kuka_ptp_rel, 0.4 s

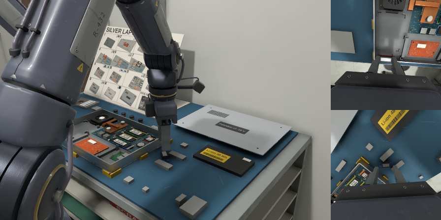R joints -31 45 -18 96 -8 46 62, 478 -76 58, 1 1 -100, -63 -78 -1, 42. L joints -13 20 -17 126 -25 37 17, 352 231 62, -1 0 -100, 0 -100 0, 35. Torso joints 530. Base. Camera -31 -531 431, 69 61 -39, 66 -75 -2

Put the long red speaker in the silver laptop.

R: PTP_REL {A1 0.70, A2 2.49, A3 -0.05, A4 0.03, A5 -0.03, A6 -2.21, A7 0.06}
L: PTP_REL {A1 0.25, A2 2.34, A3 -0.94, A4 1.14, A5 -1.54, A6 -4.49, A7 1.28}
L: GRIP(31.1)
